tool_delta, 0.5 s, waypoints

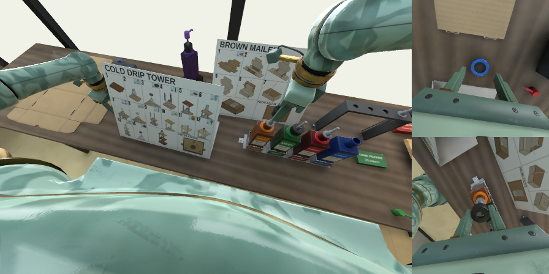R 215 328 240, 0 100 -1, 46 1 89, 37. L -415 522 417, 0 100 0, 32 0 95, 64. Base. Camera 567, 0 90 43, 100 0 0

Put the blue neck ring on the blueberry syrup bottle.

R501500537499500500496 L503499529 B500500500
